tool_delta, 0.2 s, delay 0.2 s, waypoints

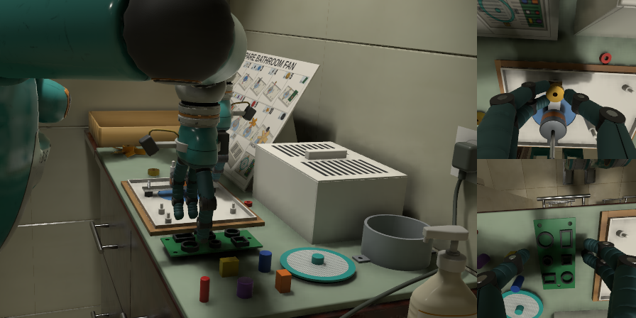R -49 297 770, -1 100 0, -35 0 94, 73, tips 0 -46 145, 12 45 147, -12 45 147. L -34 299 1051, -1 100 0, 36 0 -93, 17, tips 0 18 145, 12 -17 147, -12 -16 146. Base. Camera 362, 1 25 97, 100 -6 0

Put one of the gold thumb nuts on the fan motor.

R500500500500499499501t500500500i500500500m500500500 L500500505500500500485t500495498i500505498m500504498 B499500500
